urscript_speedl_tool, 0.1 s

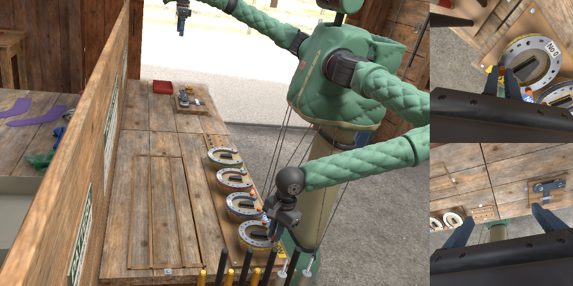R -135 294 1807, 0 100 0, -20 0 98, 110. L 298 717 843, 0 100 0, -65 0 76, 13. Base. Camera 1664, 7 44 89, 99 -15 0

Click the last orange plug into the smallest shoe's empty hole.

speedl(in_tool([-0.003, 0.002, -0.001, 0.00, 0.00, 0.00]), a=5) # right
rq_move(0) # right
speedl(in_tool([-0.019, 0.009, 0.031, 0.00, 0.00, 0.00]), a=5) # left
rq_move(255) # left
set_base([0.000, 0.000, 0.00])
